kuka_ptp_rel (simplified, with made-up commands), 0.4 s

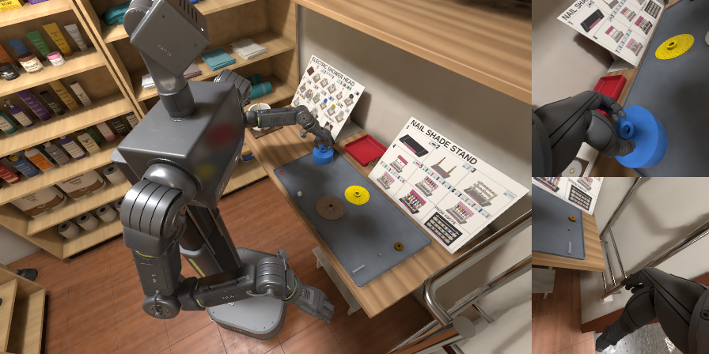R joints -17 18 -9 131 3 -75 19, 381 -199 138, 0 0 -100, 100 0 0, 81, tips 13 -10 103, 18 89 104, 3 90 105, -11 90 102, -24 88 86. L joints -30 30 32 99 50 -50 -19, 321 501 71, 0 0 -100, -99 -13 0, 37, tips 12 -15 104, 20 -64 105, 5 -65 105, -8 -34 55, -18 -33 50. Torso joints 930. Base. Camera 399 -407 925, -26 60 -75, 96 27 -11

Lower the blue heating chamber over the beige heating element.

L: PTP_REL {A1 0.28, A2 -0.07, A3 -0.41, A4 -0.94, A5 0.15, A6 0.68, A7 -0.56}
L: GRIP(37.1)
